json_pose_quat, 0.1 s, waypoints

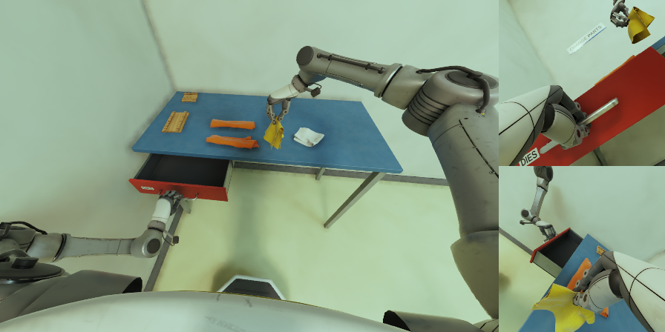R 734 -37 325, 0 2 -100, -1 100 2, 0, tips 17 41 135, 25 54 136, 6 54 136, -12 52 131. L 482 379 40, 78 -1 -62, -62 -1 -78, 0, tips 18 -47 132, 25 -56 135, 7 -52 133, -11 -57 130. Base. Head 6 50. Camera 134 11 738, 63 7 -77, 11 -99 0
{"right": {"position": [0.734, -0.037, 0.325], "rotation": [0.001, 0.005, -1.000, -0.009], "gripper": 0.000, "thumb": [0.017, 0.041, 0.135], "index": [0.025, 0.054, 0.136], "middle": [0.006, 0.054, 0.136], "ring": [-0.012, 0.052, 0.131]}, "left": {"position": [0.482, 0.379, 0.040], "rotation": [0.301, -0.638, 0.637, -0.311], "gripper": 0.000, "thumb": [0.018, -0.047, 0.132], "index": [0.025, -0.056, 0.135], "middle": [0.007, -0.052, 0.133], "ring": [-0.011, -0.057, 0.130]}, "base": [0.000, 0.000, 0.000], "head": [0.106, 0.874]}

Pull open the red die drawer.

{"right": {"position": [0.734, -0.038, 0.325], "rotation": [-0.001, 0.001, -1.000, -0.003], "thumb": [0.019, 0.061, 0.128], "index": [0.023, 0.044, 0.131], "middle": [0.006, 0.047, 0.133], "ring": [-0.012, 0.051, 0.131]}, "left": {"position": [0.432, 0.379, 0.040], "rotation": [0.299, -0.638, 0.639, -0.309], "thumb": [0.022, -0.085, 0.109], "index": [0.018, -0.027, 0.119], "middle": [0.005, -0.043, 0.128], "ring": [-0.011, -0.054, 0.128]}, "base": [-0.001, 0.000, 0.000], "head": [0.107, 0.874]}
